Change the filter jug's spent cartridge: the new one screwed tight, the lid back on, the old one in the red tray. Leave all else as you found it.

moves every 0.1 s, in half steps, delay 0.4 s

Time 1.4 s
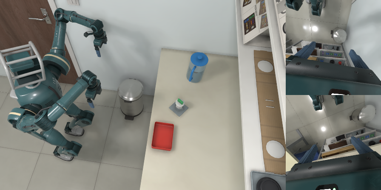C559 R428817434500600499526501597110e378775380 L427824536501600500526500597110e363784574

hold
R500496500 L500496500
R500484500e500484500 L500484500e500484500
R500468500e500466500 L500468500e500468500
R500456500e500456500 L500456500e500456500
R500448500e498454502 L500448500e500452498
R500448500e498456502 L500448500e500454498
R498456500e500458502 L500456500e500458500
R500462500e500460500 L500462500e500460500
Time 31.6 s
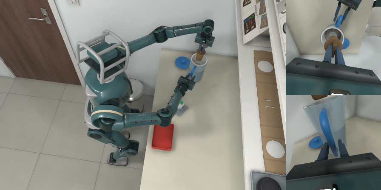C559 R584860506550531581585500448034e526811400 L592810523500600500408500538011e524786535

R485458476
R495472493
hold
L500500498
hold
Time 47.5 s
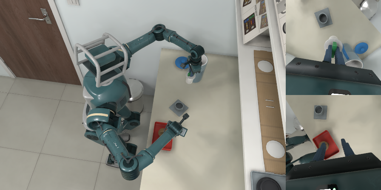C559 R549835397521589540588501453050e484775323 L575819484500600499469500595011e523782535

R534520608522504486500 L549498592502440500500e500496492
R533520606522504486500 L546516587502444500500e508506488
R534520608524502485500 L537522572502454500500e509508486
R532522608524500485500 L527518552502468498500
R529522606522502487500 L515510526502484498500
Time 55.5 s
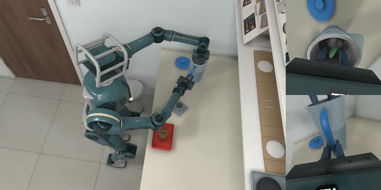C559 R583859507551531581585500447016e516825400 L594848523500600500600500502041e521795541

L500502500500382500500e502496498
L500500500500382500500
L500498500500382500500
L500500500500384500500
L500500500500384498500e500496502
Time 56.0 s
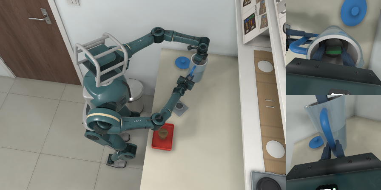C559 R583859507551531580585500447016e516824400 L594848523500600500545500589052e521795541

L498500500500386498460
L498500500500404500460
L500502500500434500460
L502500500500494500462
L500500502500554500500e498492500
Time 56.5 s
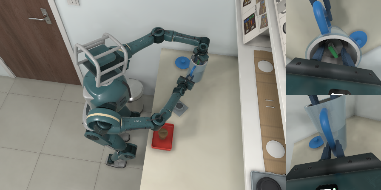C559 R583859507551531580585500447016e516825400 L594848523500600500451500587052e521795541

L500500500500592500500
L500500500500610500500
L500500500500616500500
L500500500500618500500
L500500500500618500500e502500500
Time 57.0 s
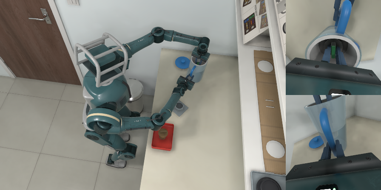C559 R583859507551531580585500447016e516825400 L594848523500600500420500561013e521794541

L500500500500618502500
L500500500500620502500
L500500498500618500500e500500500
L500500498500618500500
L500500498500618502500
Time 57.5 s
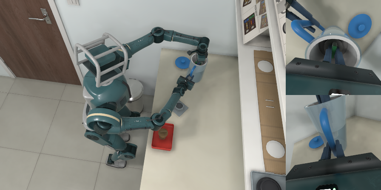C559 R583859507551531580585500447016e516825400 L594848523500600500502500600011e521795541

L500500498500618502500e503496495
L500500498500614500500
L500500498500594500500
L500500498500564500540
L498500498500506500500
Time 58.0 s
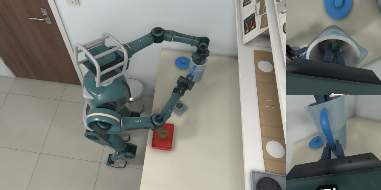C559 R583859507551531581585500447016e516825400 L594848523500600500590500544011e521796541

L498500500500448500500
L500500500500408500500e498496500
L500500500500390500500
L500498500500384500500
L500500500500384500500e504496497
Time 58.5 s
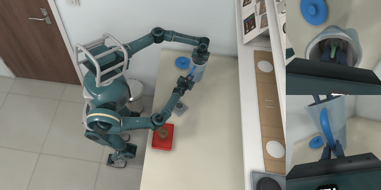C559 R583859507550531581585500447016e516825400 L594848523500600500594500467021e521796541

L500500500500382500500
L500500500500382500500
L500502500500382500500
L500500500500382500500e498498500
L500500500500382500500
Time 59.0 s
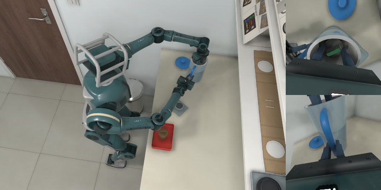C559 R583859507550531581585500447016e516825400 L594848523500600500579500562051e521795541

L500498500500382500500
L500502500500382500500e496494501
L500500500500388498460
L500498500500406498460
L500500500500430500460
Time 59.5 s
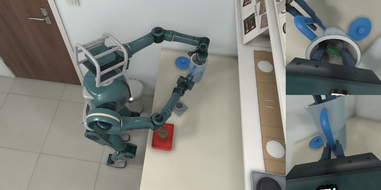C559 R583859507551531581585500447016e516824400 L594848523500600500481500598051e521795541

L500500500500460500462
L500500500
hold
hold
hold
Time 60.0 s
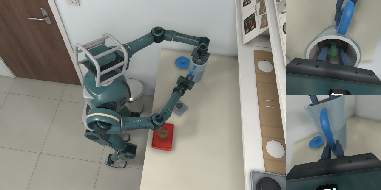C559 R583859507551531581585500447016e516825400 L594848523500600500411500545029e521795541

hold
L500500500500534500500
L500500500500570500500
L500500500500596500500e500496500
L500500500500610502500
L500500500500616502500
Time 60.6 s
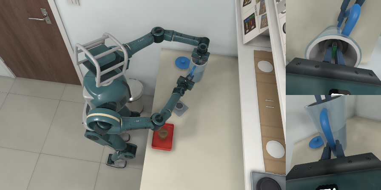C559 R583859507550531581585499447016e516825400 L594848523500600500408500540011e521795541

L500500500500618500500
L500500500500618500500e502500500
L500500500500618502500
L500500500500618502500
L500500498500618500500e500500500
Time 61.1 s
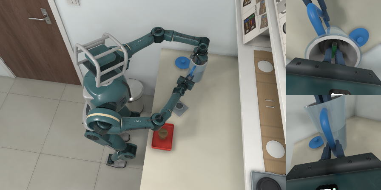C559 R583859507551531581585500447016e516825400 L594848523500600500470500595011e521795541

L500500498500618500500
L500500498502618502500
L500500498502616502500e503498495
L498500498500614500500
L498500500500596500500
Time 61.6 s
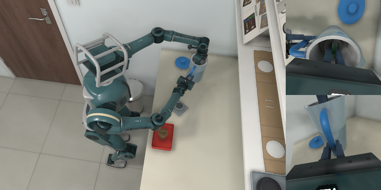C559 R583859507551531581585500447016e516825400 L594849523500600500571500571011e521795541

R500500502500500502500 L500500498500566500540
L500500498500506500500
L500500500500448500500e500496500
L500502502500408500500
L500500500500390500500
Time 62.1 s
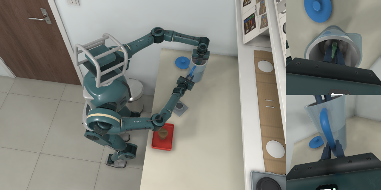C559 R582859507550531581585499447016e516825399 L594849523500600500597500477011e521796541

L500502500500384500500e498498500
L500500500500382500500
L500498500500382500500
L500500500500382500500e498496500
L500502500500382500500
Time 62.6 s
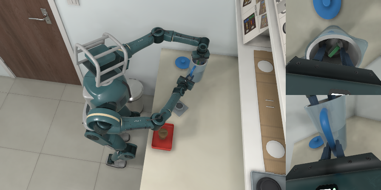C559 R583859507551531581585500447016e516824400 L594849523500600500599500513046e521796541

L500500500500382500500
L500502502500382500500e502498498
L500500500500382500500
L500498500500382498500
L500498500500386498460
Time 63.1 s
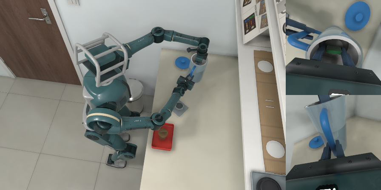C559 R583859507551531581585500447016e516824400 L594848523500600500525500597051e521795541

L500500502500406500460e498498500
L500502500500436500460
L500502500500494500464
L500502500500550500500
L500500500500590500500e502496500
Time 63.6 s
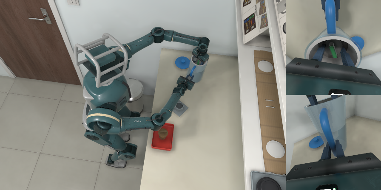C559 R583859507550531581585500447016e516825400 L594849523500600500433500575050e521795541

L500500500500608500500
L500500500500614500500
L500500500500616502500
L500500500500616502500e500500498
L500500500500616500500
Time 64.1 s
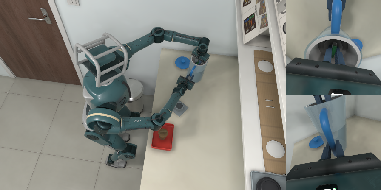C559 R583859507550531581585500447016e516825400 L594849523500600500433500574011e521795541

L500500500500616500500
L500500498500616502500e503498495
L500500498500616502500
L500500498500616500500
L500500498500610500500
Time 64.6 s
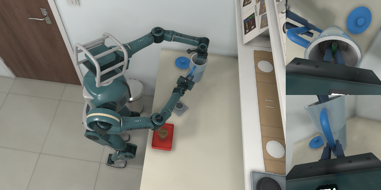C559 R583859507550531581585500447016e516825400 L594849523500600500522500598011e521795542

L500500498500602500500e498494500
L500500498500586500500
L500500498500572500500
L500500498502562500500
L497500496502554500500
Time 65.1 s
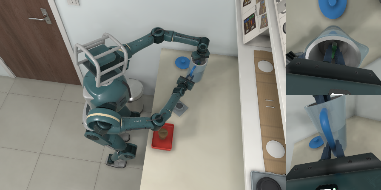C559 R583859507550531581585500447016e516825400 L594849524500600500598500519011e521796541

L498500498500536500500
L496500499500518502500
hold
hold
L494500501500506502510
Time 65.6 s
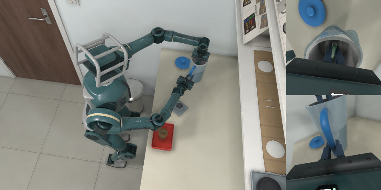C559 R582860507550531581585500447016e516826400 L594849523501600500591499459012e521796541

hold
hold
hold
L500484500500502500513
L500454500
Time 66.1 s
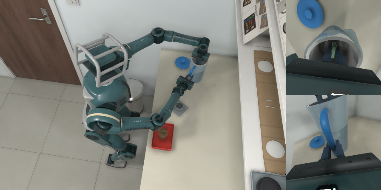C559 R582860507550531581585500447016e516825400 L594849523500600500588500453019e521796541

L500426500
L498410502500498500500
L490412520500492500528e493456504
L474428546500484500500
L461456571500478502500
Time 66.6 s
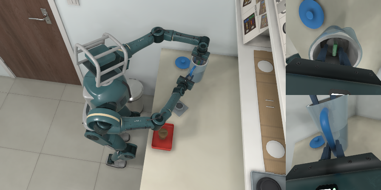C559 R582859507550531581585500448016e516824400 L594845523500600500587500451036e521794541

L453484583500474502500
L455518580500472500500
L461552569500472500500
L468578555500472500500
L472588546500472500500
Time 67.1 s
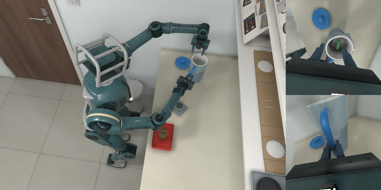C559 R582859507550531581585500448016e516824400 L589825532500600500592500461062e517786546

L477590539500472500500e469528529
L480594534500472500500e476526521
L486598523500472500500e484528513
L491602514500472500500e495532505
L497588505500474500500e502522500
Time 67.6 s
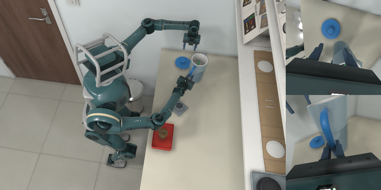C559 R582859507550531581585500448016e516824400 L579839550500600500599500486064e505793559

L498568502500480500500e505518497
L502542500500488500500
hold
L502504498
hold
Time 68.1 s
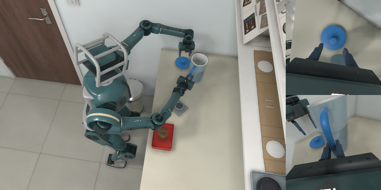C559 R582859507550531581585500448016e516824400 L575865555500600500599500512064e501800562

hold
L500500500
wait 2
L500528500
L500554502
L498558502
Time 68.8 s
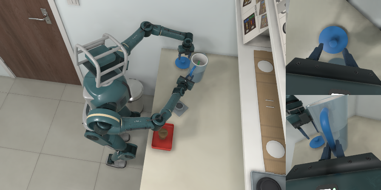C559 R582859507550531581585500448016e517825400 L575870555500600500599500517064e502802562

L500544500500498500460
L500526500500500500460
L500510500500500500460
L500502500500500498460
L500500500500500500460
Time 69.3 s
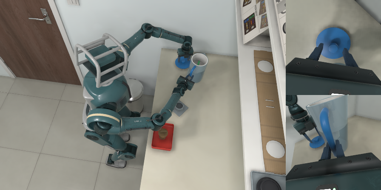C559 R582859507550531581585500448016e517825400 L575880556500600500599500517062e503805561

hold
hold
L502470500
L502438500
L502410500
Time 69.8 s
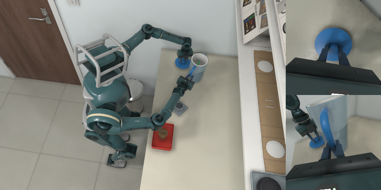C559 R582859507550531581585500448016e517825400 L575882556500600500599500517030e503806560

L500400500500500500500e490464510
L500396502e491462506
L500396502e495468503
L500396500e502466498
L502394500
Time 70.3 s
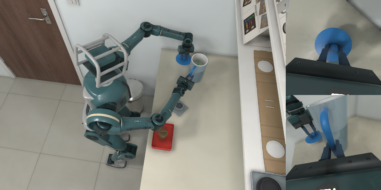C559 R582859507550531581585500448016e517825400 L575871556500600500599500517030e502803562

L504396497
L507400493
L518420470
L533444442
L546476422
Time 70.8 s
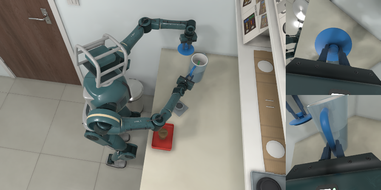C559 R582859507550531581585500448016e517825400 L575840556500600500598500517030e501793562

L552498412
L553510410
L552510412e547494438
L543508428e540492443
L531506449
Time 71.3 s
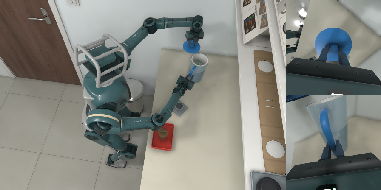C559 R582859507550531581585500448016e517825400 L581824545500600500599500517030e509787554

L517504474
L508502490
hold
L500500500
hold
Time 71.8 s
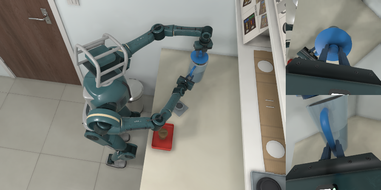C559 R582859507550531581585500448016e517825400 L593826525499600500599501517030e521785538

hold
L500510500
L502520498
L502524498
L502520500
L500516500
L500514500
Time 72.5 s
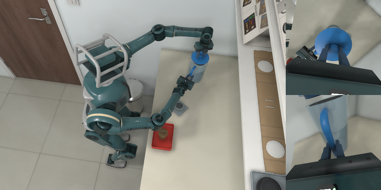C559 R582859507550531581585500448016e517825400 L594827523500600500599500517030e522786537

hold
L502506500
hold
hold
R504500499500500500510 L502506500502500500510
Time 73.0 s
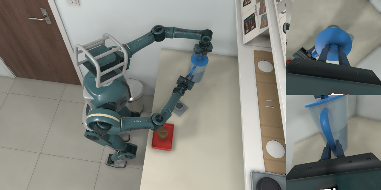C559 R582859507550531581585500448016e517825400 L594832523500600500599500517030e522788538

hold
R502500500 L500504500500500500500
hold
R490496490500500500524 L498486500500500500516
R480488469 L500464498
R467480447 L487444494500500500531
